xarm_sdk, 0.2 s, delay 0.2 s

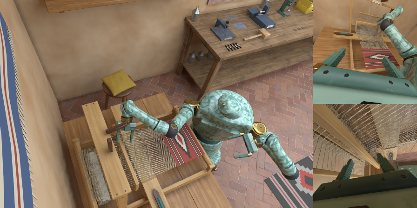R 586 -551 324, 63 18 -76, -48 85 -20, 71. L 414 69 408, 42 -83 -38, -88 -47 4, 110. Camera 1123 -295 1537, -58 -11 -81, -34 93 11
right.set_servo_cartesian([585.6, -551.3, 323.6, -165.5, 38.5, -141.5])
right.set_gripper_position(546)
left.set_servo_cartesian([413.7, 69.4, 407.7, 174.0, -67.8, -56.7])
left.set_gripper_position(850)

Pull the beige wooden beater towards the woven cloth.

right.set_servo_cartesian([601.6, -565.2, 290.0, -165.5, 39.9, -135.7])
left.set_servo_cartesian([413.8, 69.6, 407.9, 174.0, -67.7, -56.7])
